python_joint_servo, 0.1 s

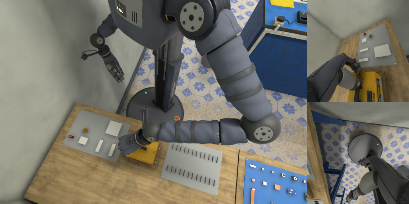R joints -45 9 0 122 39 -74 95, 175 -112 71, 9 92 -37, -8 -36 -93, 96, tips 15 -12 123, 21 106 124, 4 106 125, -13 107 122, -28 104 102. L joints 18 62 -62 116 28 -36 29, 389 210 104, 0 0 -100, -80 59 0, 17, tips 15 -30 124, 24 -62 126, 6 -62 126, -10 -42 56, -22 -41 51. Torso joints 877. Base. Camera 424 392 847, -31 -30 -90, -68 73 -1
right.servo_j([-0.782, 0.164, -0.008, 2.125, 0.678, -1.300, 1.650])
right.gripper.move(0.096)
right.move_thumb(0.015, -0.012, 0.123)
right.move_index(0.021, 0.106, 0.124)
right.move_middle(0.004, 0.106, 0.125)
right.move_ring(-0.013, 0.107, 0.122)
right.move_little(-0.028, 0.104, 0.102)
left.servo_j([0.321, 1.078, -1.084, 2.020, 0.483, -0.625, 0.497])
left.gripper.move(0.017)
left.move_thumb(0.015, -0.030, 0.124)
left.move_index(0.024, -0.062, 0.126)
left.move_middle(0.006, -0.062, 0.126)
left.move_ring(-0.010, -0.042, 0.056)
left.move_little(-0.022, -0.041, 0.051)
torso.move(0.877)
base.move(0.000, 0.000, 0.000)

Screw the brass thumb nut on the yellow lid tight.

right.servo_j([-0.783, 0.164, -0.007, 2.125, 0.679, -1.300, 1.650])
left.servo_j([0.131, 0.973, -0.907, 2.086, 0.170, -0.883, 0.899])
left.gripper.move(0.021)
left.move_thumb(0.015, -0.028, 0.124)
left.move_index(0.023, -0.065, 0.126)
left.move_middle(0.006, -0.065, 0.126)
left.move_ring(-0.010, -0.041, 0.057)
